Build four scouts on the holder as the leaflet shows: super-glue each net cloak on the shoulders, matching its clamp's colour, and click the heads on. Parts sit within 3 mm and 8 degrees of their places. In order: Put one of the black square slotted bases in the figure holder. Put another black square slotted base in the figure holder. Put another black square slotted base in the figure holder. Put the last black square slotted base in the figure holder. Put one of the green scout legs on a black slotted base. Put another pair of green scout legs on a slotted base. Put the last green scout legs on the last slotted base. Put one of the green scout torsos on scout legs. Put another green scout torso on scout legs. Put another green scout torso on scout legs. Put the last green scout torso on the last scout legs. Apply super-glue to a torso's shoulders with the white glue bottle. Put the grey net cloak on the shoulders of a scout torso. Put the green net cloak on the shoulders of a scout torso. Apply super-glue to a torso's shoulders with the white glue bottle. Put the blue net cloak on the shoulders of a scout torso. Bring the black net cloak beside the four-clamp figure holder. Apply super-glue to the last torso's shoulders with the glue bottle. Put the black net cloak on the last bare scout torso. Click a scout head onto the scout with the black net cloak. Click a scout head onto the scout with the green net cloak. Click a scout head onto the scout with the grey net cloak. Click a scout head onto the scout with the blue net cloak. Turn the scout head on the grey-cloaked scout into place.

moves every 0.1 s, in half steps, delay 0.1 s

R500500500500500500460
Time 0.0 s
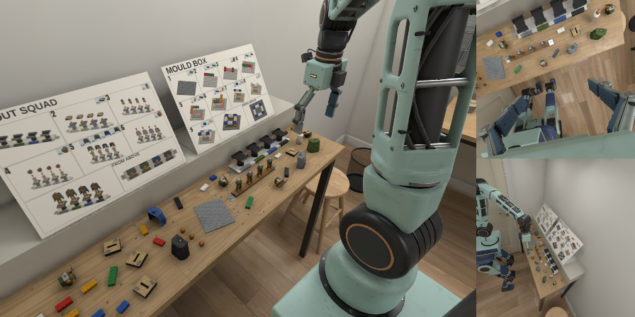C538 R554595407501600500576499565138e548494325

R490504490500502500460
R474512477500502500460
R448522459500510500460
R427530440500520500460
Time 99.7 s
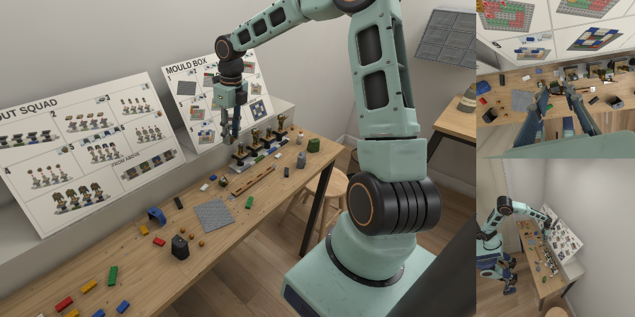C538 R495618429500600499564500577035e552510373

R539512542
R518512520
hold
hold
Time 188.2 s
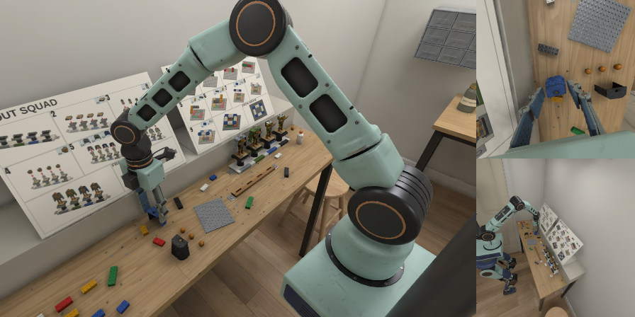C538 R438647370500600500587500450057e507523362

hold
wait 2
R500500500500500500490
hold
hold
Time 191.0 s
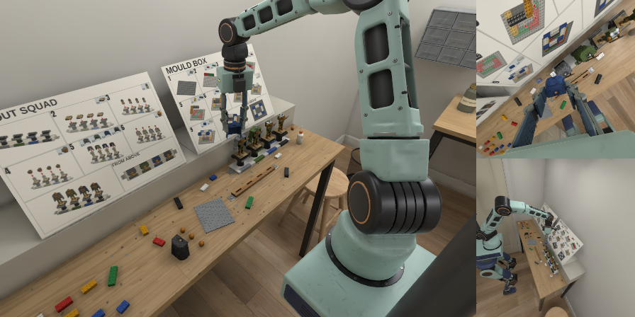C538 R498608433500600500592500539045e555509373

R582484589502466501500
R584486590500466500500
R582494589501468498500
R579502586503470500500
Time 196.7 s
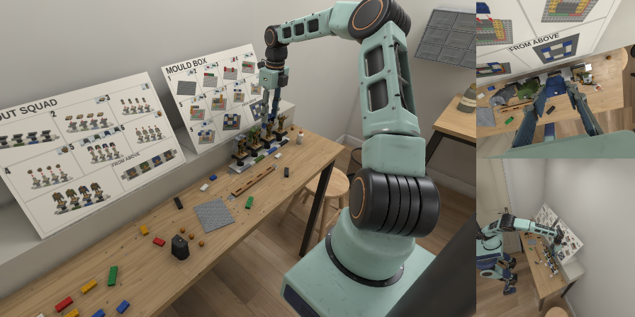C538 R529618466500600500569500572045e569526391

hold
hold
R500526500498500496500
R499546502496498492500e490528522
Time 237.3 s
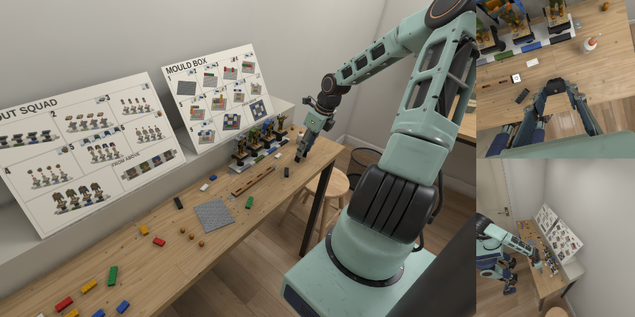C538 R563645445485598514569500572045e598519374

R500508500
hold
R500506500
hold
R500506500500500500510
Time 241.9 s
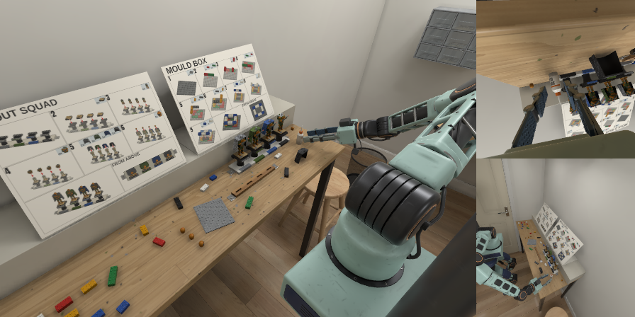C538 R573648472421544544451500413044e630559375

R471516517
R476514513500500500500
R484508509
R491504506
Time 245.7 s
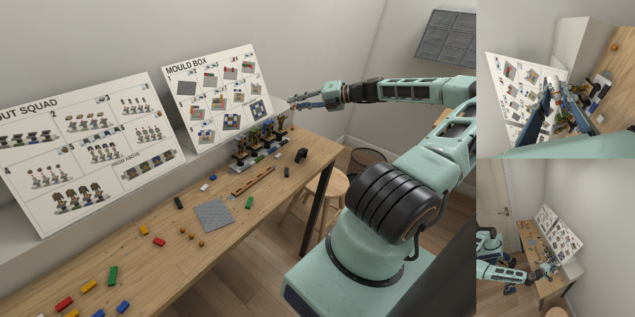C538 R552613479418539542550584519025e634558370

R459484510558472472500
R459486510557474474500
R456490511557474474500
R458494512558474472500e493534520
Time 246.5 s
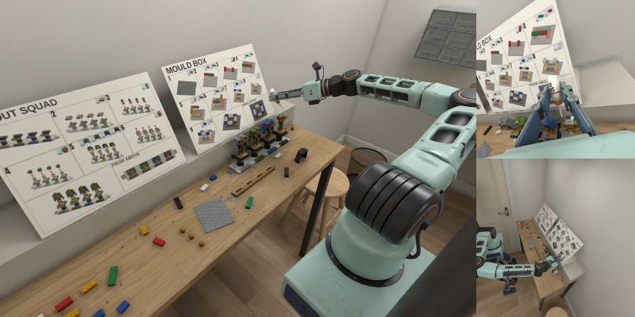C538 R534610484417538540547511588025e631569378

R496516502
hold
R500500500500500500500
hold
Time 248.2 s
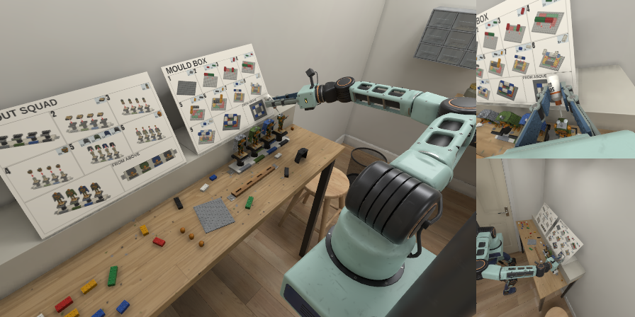C538 R533616486417537541544500590025e630575380

R507506497
R504508498
R501508498
R500502500
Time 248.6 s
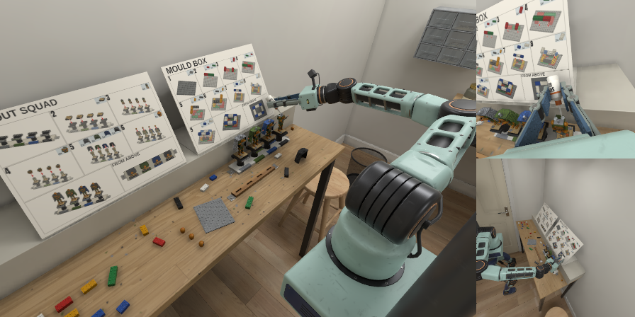C538 R534617486417537541544500590025e630576379

R499492502
R497484505
R497478505
R497478505
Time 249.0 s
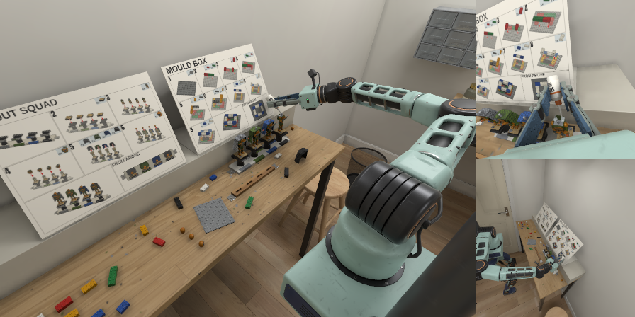C538 R534616486417537541544500590025e630576380

R498486503
R499494502
hold
hold
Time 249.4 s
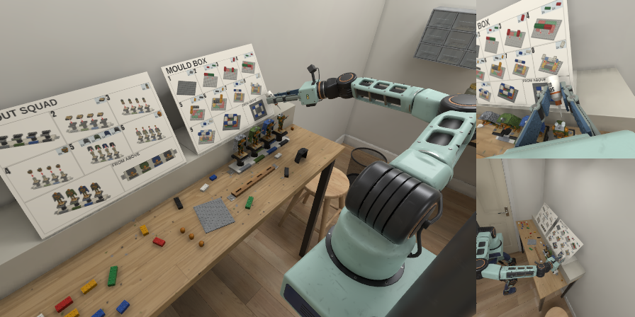C538 R533613487417537541544500590025e629574380

R500488500
R503476500497500500500
R516478494483508507500
R531490490467516516500
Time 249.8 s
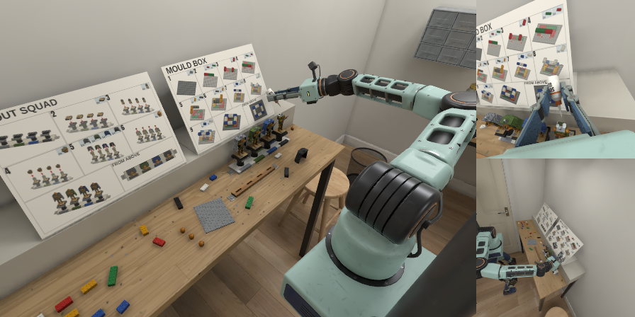C538 R534610487417538540545503589025e629572380

R539504486452522523500
R539512486442526528500
R536516486438528530500
R535518488436528529500
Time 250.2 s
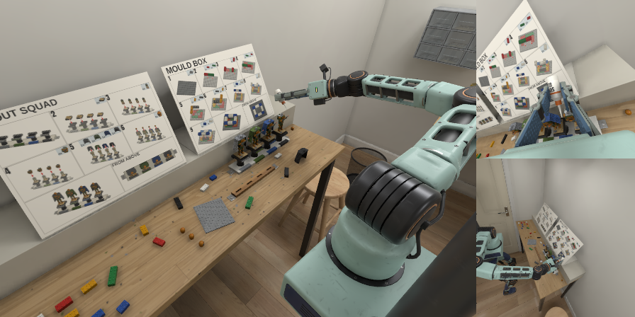C538 R542611484417538541555542572025e632567376

R535518488436528529500
R537518489439530528500
R538518487439530528500
R536518486439528528500
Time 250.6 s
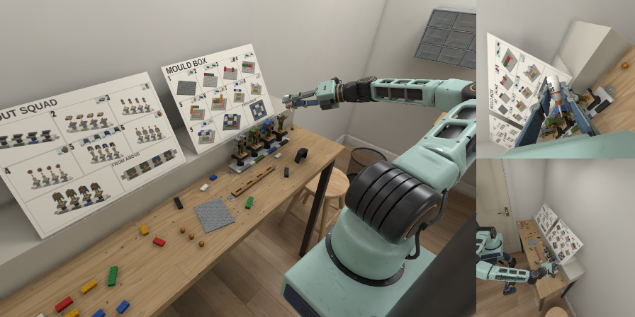C538 R550615481418539542553579529025e633561373

R535520488438530530500
R534520490439530528500
R532524488439530528500
R528528491441530529500e500496497
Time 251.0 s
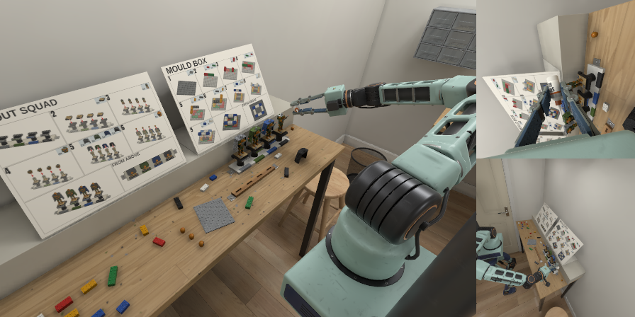C538 R558619478419541542534591478025e633556370

R525534493441530529500
R522538493439532531500
R515538496441532529500
R512540496441530529500
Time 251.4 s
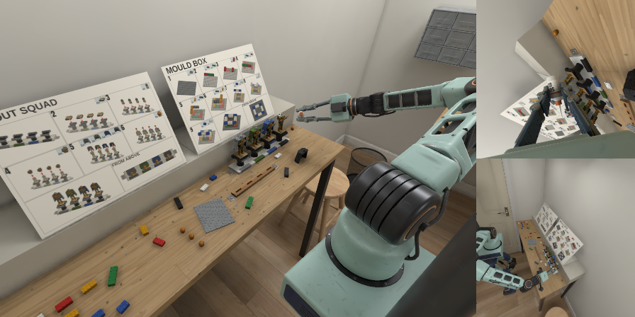C538 R563627477420541543504575434025e632555370

R511542498441530529500
R509544497439532531500
R504542498441532529500
R504542498442532528500
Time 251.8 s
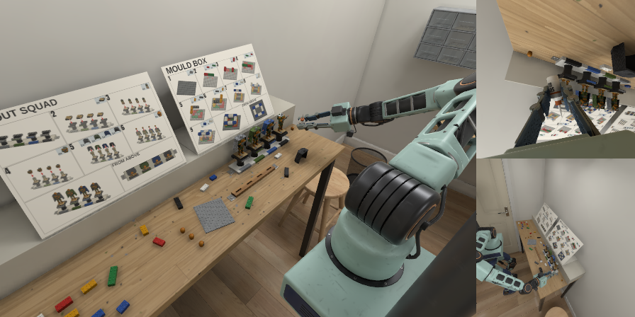C538 R565636476420542543472537411025e630556374

R503544500451526525500
R503544500466520518500
R502542501482512509500
R498536499
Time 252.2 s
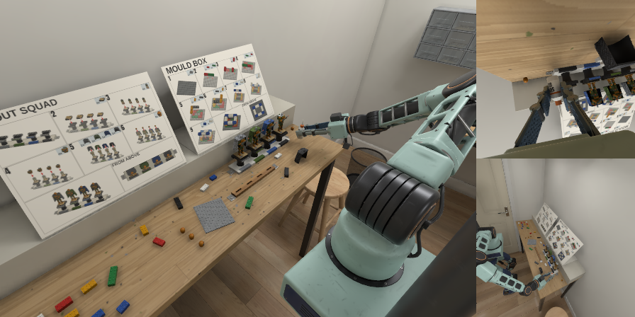C538 R566645476421543544452501412025e628558378

R498530499
R500522500
R502514501
R502510501
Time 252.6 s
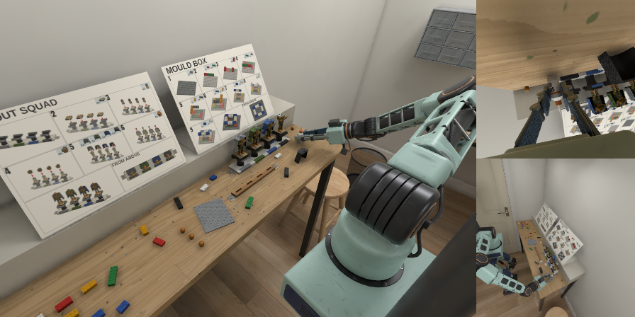C538 R566651476421543544452501413025e628563379

hold
hold
R498502499498500499517
hold
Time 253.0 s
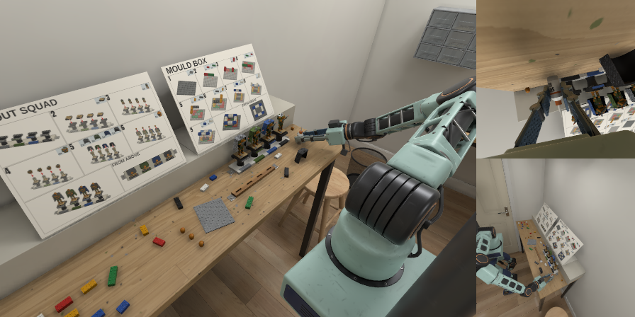C538 R566652476421543544452501413025e628563379

hold
hold
hold
hold
R508496496
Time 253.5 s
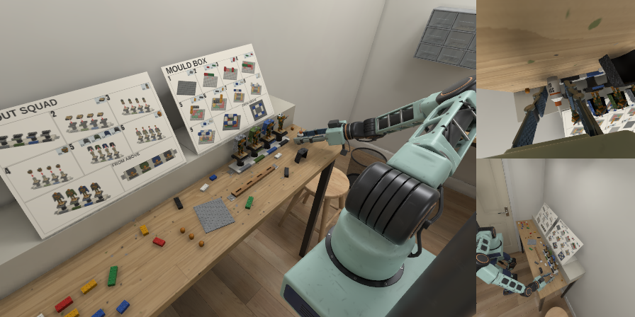C538 R566652476422544544452500413042e628563380

R518490491
R527486485e515494481
R529480483500500500520
R521464488
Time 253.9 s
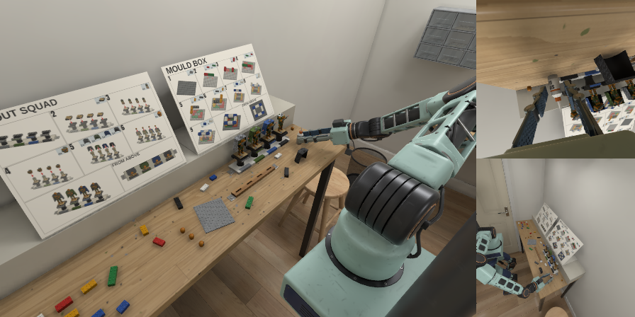C538 R570650473422544544451500413042e629562377

R506448492
R497448493501498498500
R496456492507494493500
R494468491519484477500
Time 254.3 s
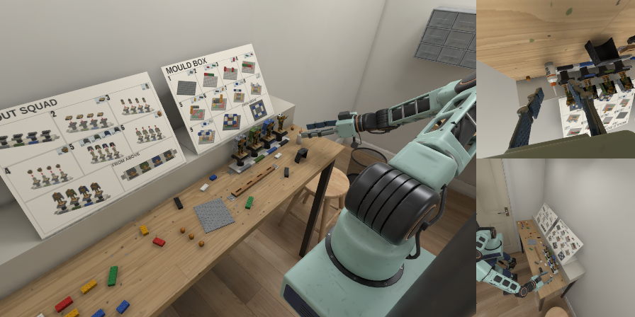C538 R571640471422545544452502412062e630554373

R494478488530474460500
R491486484535466454500
R491492482533464452500
R492496480533460452500
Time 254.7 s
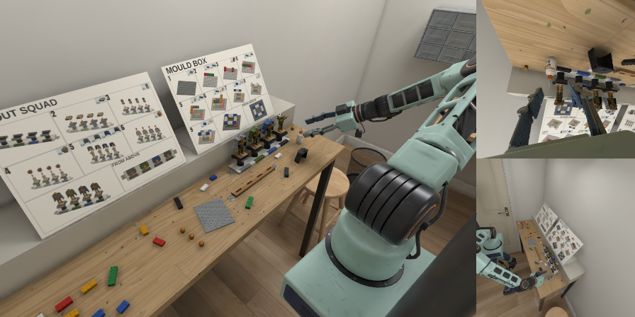C538 R570635468428557540476533409062e626543371

R490500479532458454500
R490500479529456455500
R492500480529454455500e470460498
R493500478525452457500e470464498
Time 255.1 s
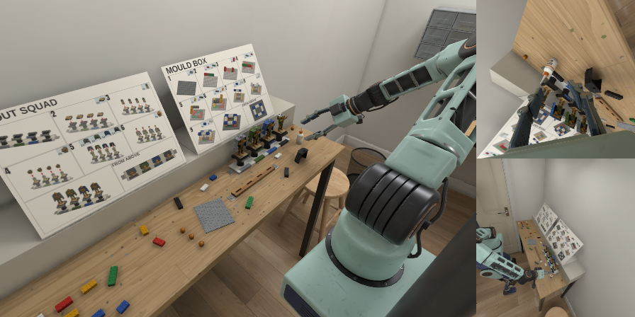C538 R568635464439572533521555419062e619533370

R493500478523450457500
R489500478521448459500
R490500479520446460500
R493500478516446463500
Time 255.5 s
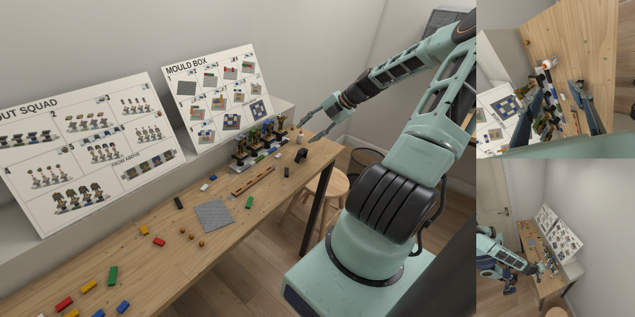C538 R567635459452584526565554446062e612525370

R493498478515442461500
R493498478512440462500
R492500480510442465500
R490500479506440467500
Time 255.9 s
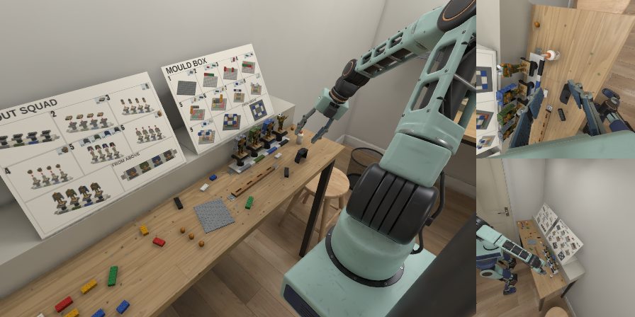C538 R565634455467593518593535487062e603519371

R492500477505438469500
R493500478502436470500e472494509
R493500478499438470500e475498512
R492502480497436473500
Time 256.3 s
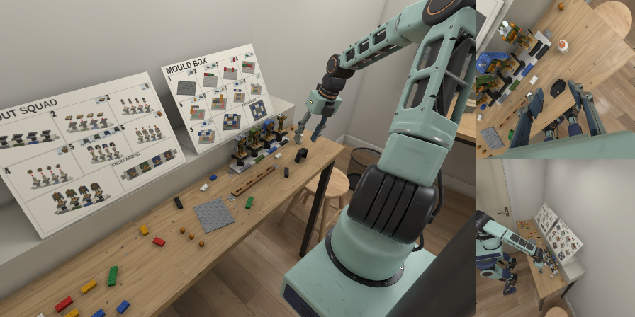C538 R563634450483598509593513533062e595517373

R494506481496438475500
R496514485494450481500
R495518489495464487500
R499512494496480492500
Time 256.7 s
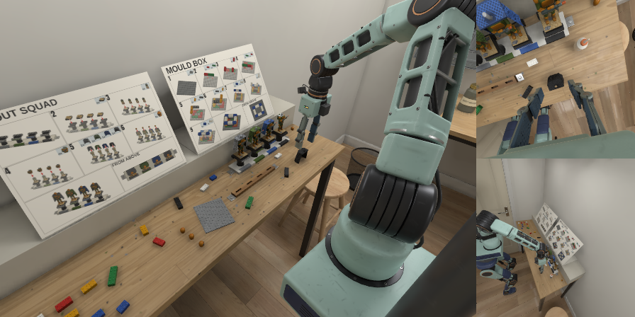C538 R562636446498600501573501568062e591517377

R500504497
hold
hold
R500514500
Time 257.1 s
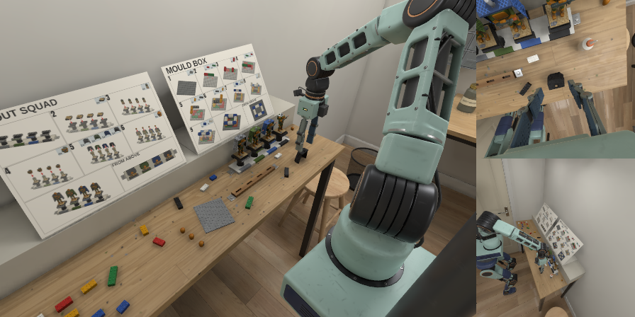C538 R562637446500600500569500572062e589519378

R502528501500502500500
R502538501
R499536502
R499526502
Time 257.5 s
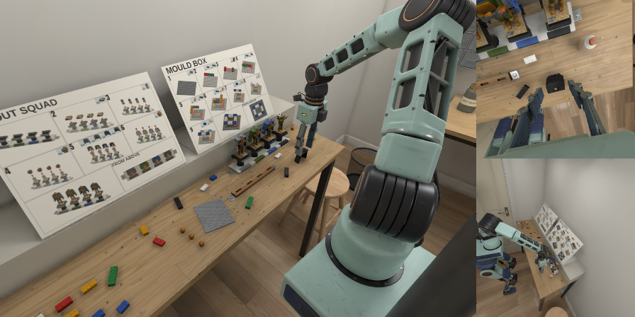C538 R562643446500600500570500572062e589521381

R500516500
R500508500
R500504500
R500502500
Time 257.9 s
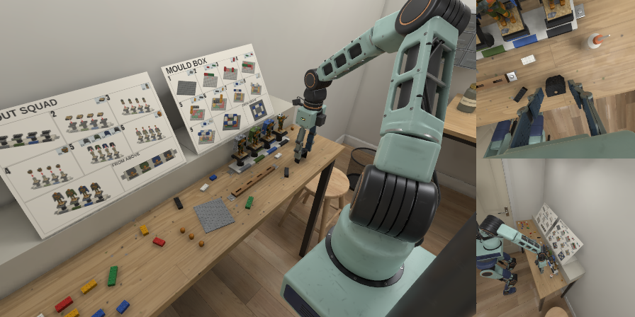C538 R562646446500600500570500572062e589523382

hold
R500500500500500500476
hold
hold
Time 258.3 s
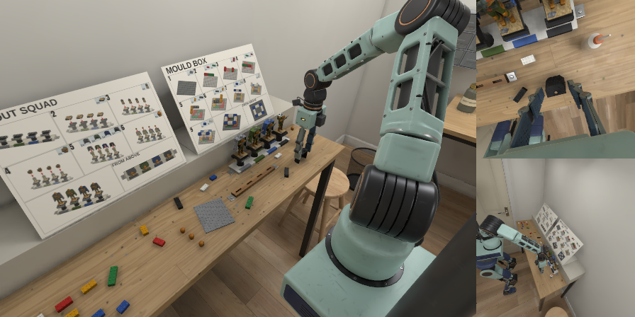C538 R562647446500600500570500572055e589523383

hold
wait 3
R500500500500500500490
hold
hold
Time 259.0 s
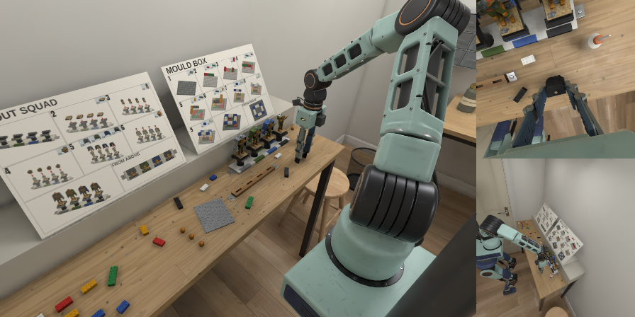C538 R562647446500600500570500572045e589523383

hold
hold
R500490500
R500480500
R500464500
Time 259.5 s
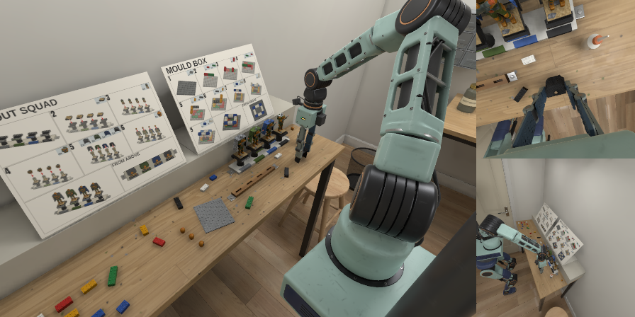C538 R562645446500600500570500572045e589522382

R498448503e505480479
R493424510
R488408521
R476404542
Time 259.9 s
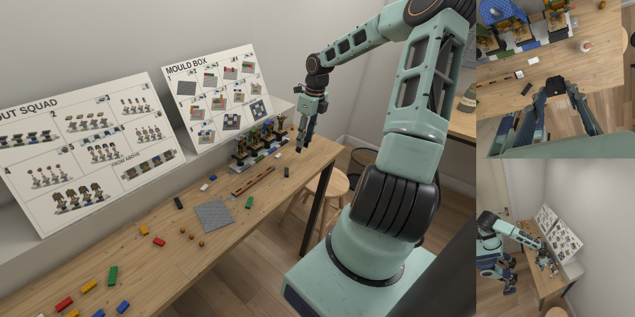C538 R561632448500600500570500572045e589518378

R463418560
R453438577
R448450588
R448460588e455560564
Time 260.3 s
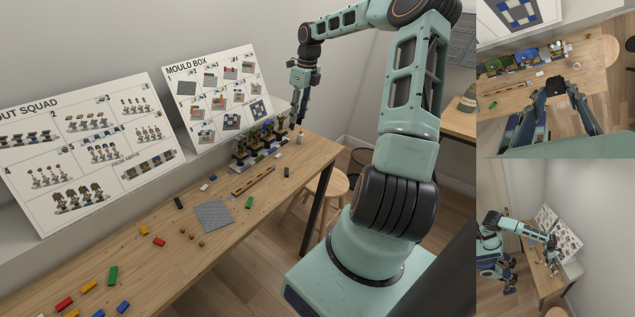C538 R553615462500600499570500572045e583519382

R449466587
R462486569
R471506548
R484524526
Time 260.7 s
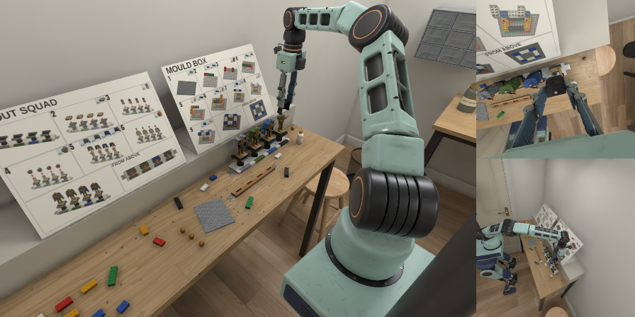C538 R544609478500600499570500572045e573532395

R495536511
R500534503
R502526501
hold
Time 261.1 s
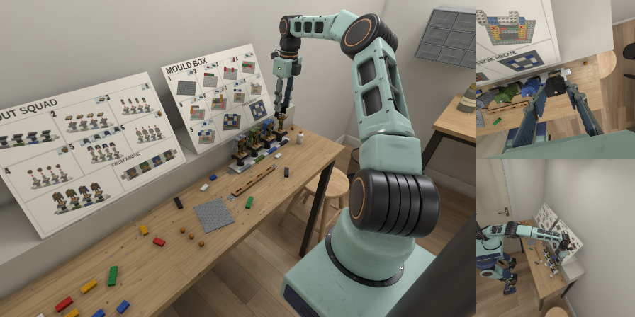C538 R543616481501600500570500572045e570537398

R500504500
hold
hold
R500518500
R501534498
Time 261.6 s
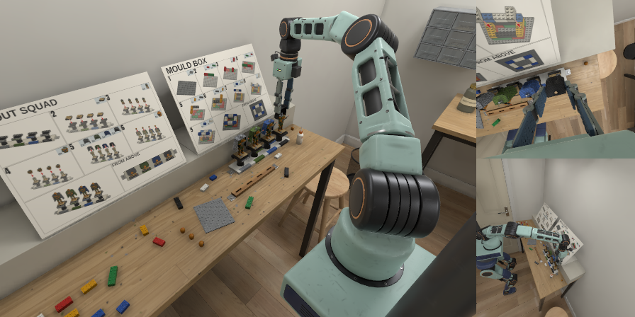C538 R543617481501600500570500572045e571537398

R501532498
R500520500
R500512500
R500514500
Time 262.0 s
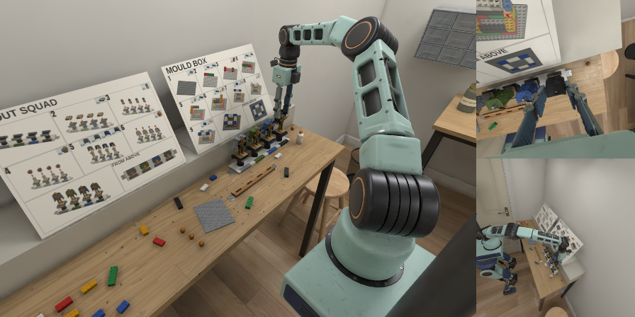C538 R543622480500600500570500572045e571539399

R500516500
R500518500
hold
hold
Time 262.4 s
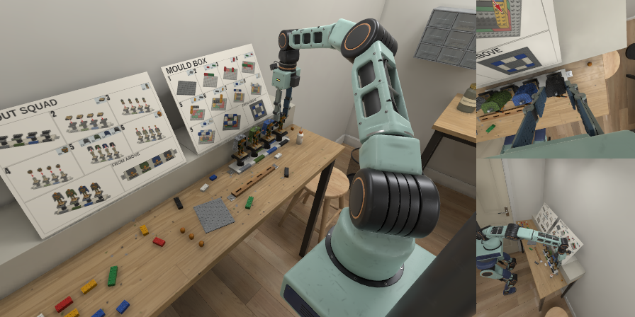C538 R543626480500600500570500572045e571540399

hold
hold
R500506500
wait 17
R500504500
R500498500
R500492500
R500492500
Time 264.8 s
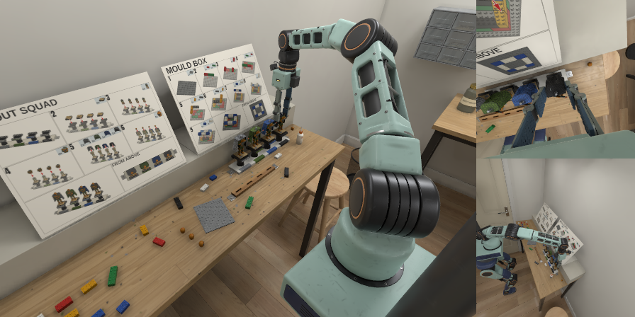C538 R543626480501600500570500572045e571540399

R500494500
hold
hold
R500504500
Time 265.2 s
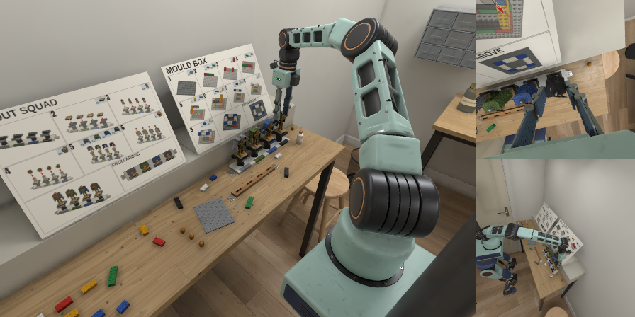C538 R543625480501600500570500572045e571539399

R500508500
R500510500
R500508500500500500510
hold
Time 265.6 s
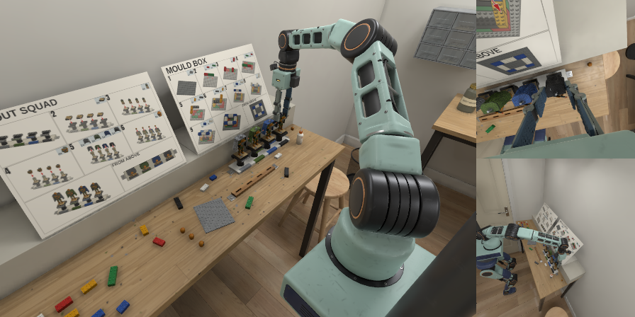C538 R543626480501600500570500572045e571540399

hold
hold
hold
hold
R500476500
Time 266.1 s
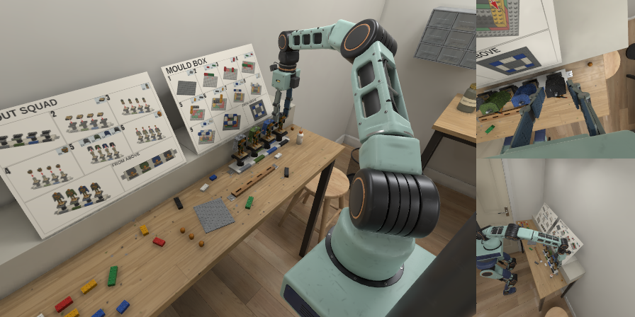C538 R543626480501600500570500572055e571540399

R505450496
R524440476e526460474
R541450458e543448462
R535470468
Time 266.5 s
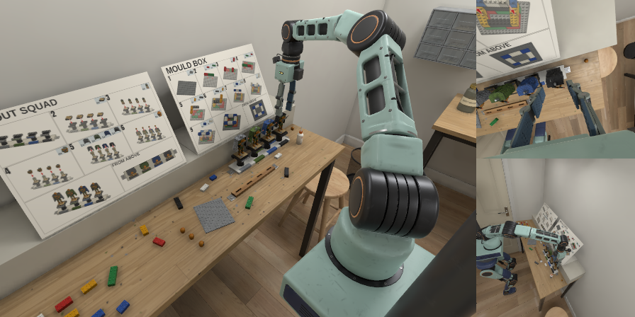C538 R546617477501600500570499572055e573535396

R511492488
hold
hold
hold
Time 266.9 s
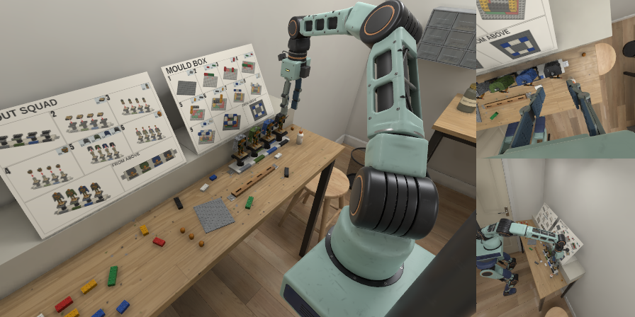C538 R549614474500600500570500572055e577530392

R500500500 B501496500
B503490500
B505482500
B507476500
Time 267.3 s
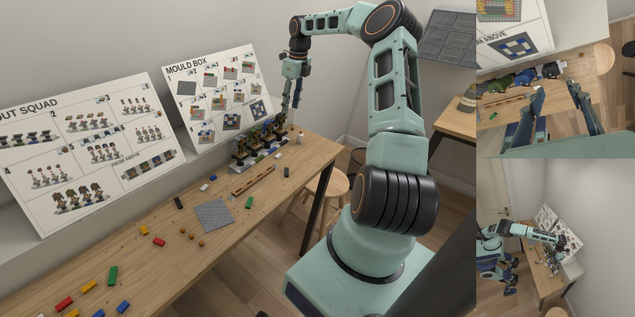C538 R550614477501600500570500572055e578530394

B508471500
B508468500
B509467500
B509468500
